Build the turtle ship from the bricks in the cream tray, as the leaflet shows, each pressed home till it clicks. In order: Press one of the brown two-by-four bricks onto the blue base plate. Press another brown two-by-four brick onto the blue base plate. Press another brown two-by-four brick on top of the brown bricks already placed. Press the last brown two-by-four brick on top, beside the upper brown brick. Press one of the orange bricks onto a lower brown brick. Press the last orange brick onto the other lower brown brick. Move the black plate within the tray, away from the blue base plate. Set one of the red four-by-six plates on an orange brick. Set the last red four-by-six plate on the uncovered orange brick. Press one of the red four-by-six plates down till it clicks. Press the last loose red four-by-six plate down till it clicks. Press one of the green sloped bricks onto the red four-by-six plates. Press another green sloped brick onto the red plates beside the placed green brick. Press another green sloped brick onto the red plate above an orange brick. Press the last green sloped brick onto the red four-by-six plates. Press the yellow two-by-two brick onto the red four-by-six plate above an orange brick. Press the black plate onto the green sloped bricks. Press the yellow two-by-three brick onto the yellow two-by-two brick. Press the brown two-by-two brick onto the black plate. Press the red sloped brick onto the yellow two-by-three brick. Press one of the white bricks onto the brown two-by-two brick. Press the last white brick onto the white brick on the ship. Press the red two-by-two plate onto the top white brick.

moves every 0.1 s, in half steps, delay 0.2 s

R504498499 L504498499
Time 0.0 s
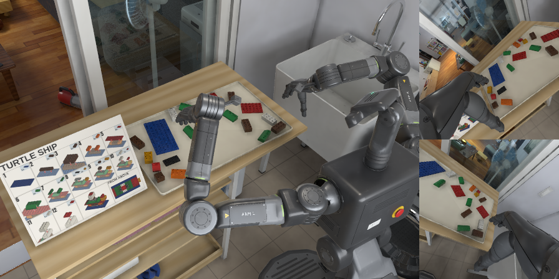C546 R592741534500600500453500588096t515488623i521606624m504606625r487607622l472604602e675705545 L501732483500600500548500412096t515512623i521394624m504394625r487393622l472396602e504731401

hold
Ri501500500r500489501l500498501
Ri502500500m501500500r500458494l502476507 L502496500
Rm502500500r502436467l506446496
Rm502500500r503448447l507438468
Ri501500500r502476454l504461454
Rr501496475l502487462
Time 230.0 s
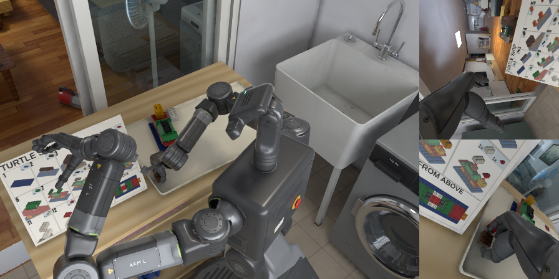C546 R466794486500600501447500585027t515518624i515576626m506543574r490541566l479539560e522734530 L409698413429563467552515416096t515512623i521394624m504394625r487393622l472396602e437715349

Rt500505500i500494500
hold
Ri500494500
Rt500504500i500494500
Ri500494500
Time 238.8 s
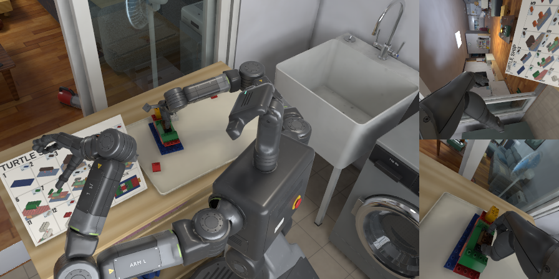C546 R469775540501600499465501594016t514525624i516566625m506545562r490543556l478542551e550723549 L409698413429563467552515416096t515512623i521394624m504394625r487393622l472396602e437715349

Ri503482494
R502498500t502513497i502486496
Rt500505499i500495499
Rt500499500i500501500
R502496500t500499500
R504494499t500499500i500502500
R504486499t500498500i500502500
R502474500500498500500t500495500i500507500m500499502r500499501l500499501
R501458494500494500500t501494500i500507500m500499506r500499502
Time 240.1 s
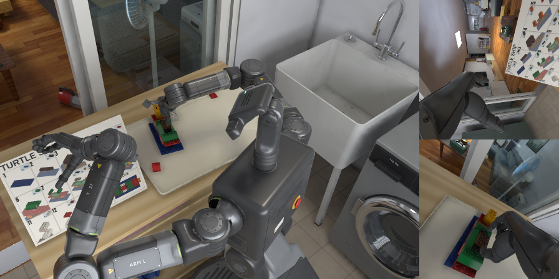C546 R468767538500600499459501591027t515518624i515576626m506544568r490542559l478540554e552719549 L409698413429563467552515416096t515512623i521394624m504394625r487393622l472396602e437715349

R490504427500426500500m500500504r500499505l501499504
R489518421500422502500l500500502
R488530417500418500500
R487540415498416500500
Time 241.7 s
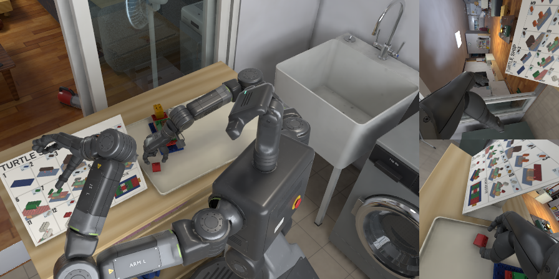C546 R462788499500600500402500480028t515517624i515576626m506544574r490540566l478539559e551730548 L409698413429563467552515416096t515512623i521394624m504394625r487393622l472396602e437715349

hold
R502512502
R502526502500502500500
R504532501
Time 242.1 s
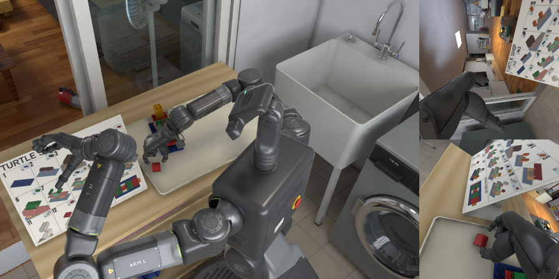C546 R462789499500600500402500480028t515517624i515576626m506544574r490540566l478539559e551731548 L409698413429563467552515416096t515512623i521394624m504394625r487393622l472396602e437715349

R502526500
R502514500
hold
hold
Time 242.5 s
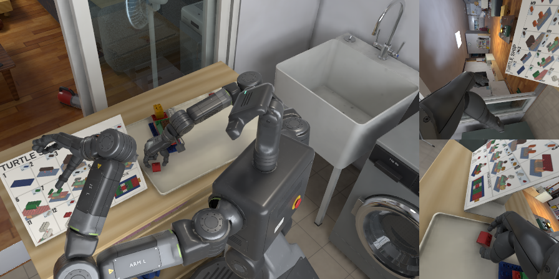C546 R462794499500600500402500481028t515517624i515576626m506544574r490540566l478539559e551734548 L409698413429563467552515416096t515512623i521394624m504394625r487393622l472396602e437715349

Rt500503500i500497500
Rt500505500i500494500
hold
Rt500504500i500494500
Rt500504500i500494500
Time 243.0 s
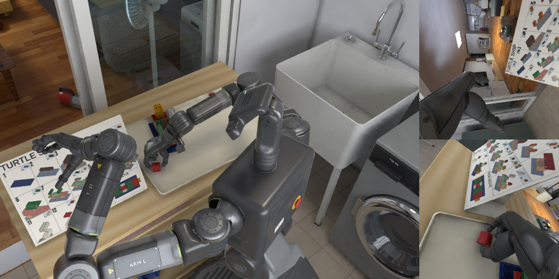C546 R462794499500600500402500481022t515521624i515571626m506544574r490540566l478539559e551734548 L409698413429563467552515416096t515512623i521394624m504394625r487393622l472396602e437715349

Ri500494500
Rt500504500i500494500
Rt500505499i500494498r500500499
Rt501512497i502488496m500500497r500500497l501500497
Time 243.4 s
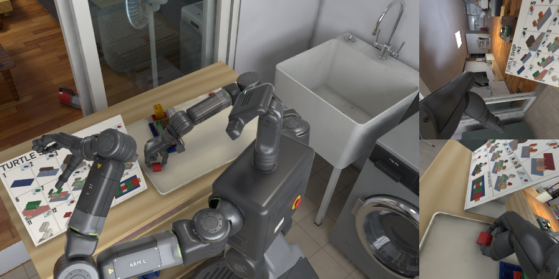C546 R462794499500600500402500481017t515523625i515567626m506544574r490540566l478539559e551734548 L409698413429563467552515416096t515512623i521394624m504394625r487393622l472396602e437715349

Rt502517495i503483494
Rm500500497r500500497
R502488500t501518496i502483495m500500497r500500497l501500498
R502478502t501517496m500500497l501500498
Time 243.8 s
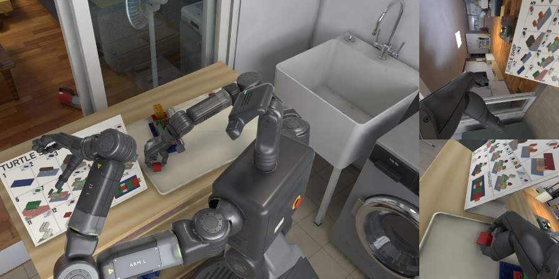C546 R462794499500600500402500481016t515524624i516565625m506544571r491540563l479539557e551734548 L409698413429563467552515416096t515512623i521394624m504394625r487393622l472396602e437715349

R502458508m500500497r500500497l500500498
R503446516500498500500m500500497r500500497l500500498
R502434532500496500500
R502430553500494500500m500500497r499501497l500501498
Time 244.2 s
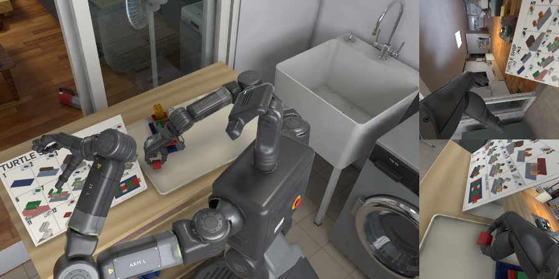C546 R462788500500600500402500481016t515524624i515566625m507544568r491540560l479539554e552731548 L409698413429563467552515416096t515512623i521394624m504394625r487393622l472396602e437715349

R499428580500494500500e533458512
R501432598500492500500m500500497l500501498
R500436616500490500500
R500444626500488500500m500501498r500501499l500501499
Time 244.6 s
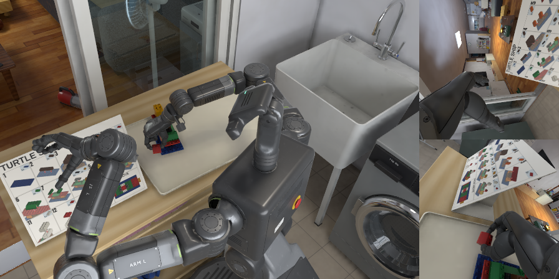C546 R462775513500600500403500477016t515524624i515566625m507544565r490541557l479540552e557723551 L409698413429563467552515416096t515512623i521394624m504394625r487393622l472396602e437715349

R500454635500488500500
R499462639500486502500
R498476635500486502500r500502499
R499490629500488500500
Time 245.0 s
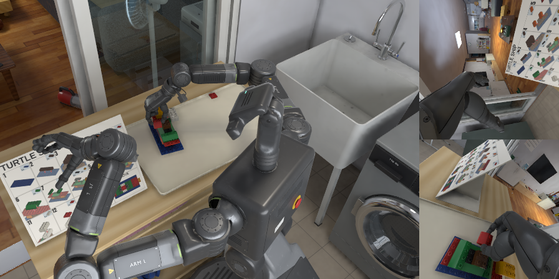C546 R461765542500600500405500468016t515524624i515566625m507545563r490541556l478541551e560722551 L409698413429563467552515416096t515512623i521394624m504394625r487393622l472396602e437715349

R500506604502490500500e468506492
R501514577502492500500e472506491
R503518544e483506495
R502516520e491506498
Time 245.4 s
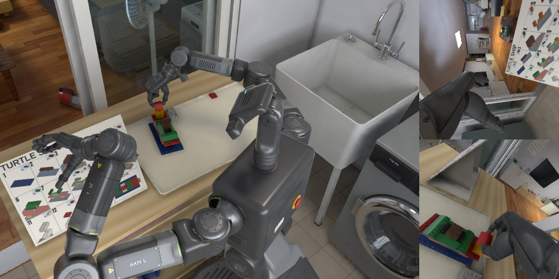C546 R460766559500600499407500463016t515524624i515566625m507545563r490543556l478541551e555724550 L409698413429563467552515416096t515512623i521394624m504394625r487393622l472396602e437715349

R501510506
hold
hold
hold
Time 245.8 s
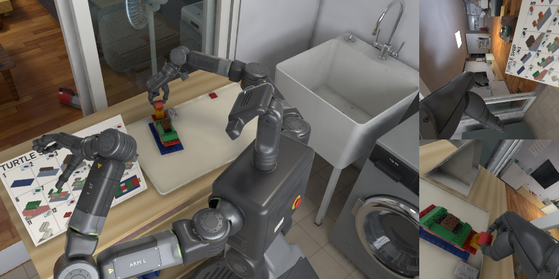C546 R460768562500600500408500462016t515524624i515566625m507545563r490543556l478541551e554725550 L409698413429563467552515416096t515512623i521394624m504394625r487393622l472396602e437715349

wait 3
R501502496502502500500
R501506494502504500500
R501508496502504500500
R502506498
R504508499
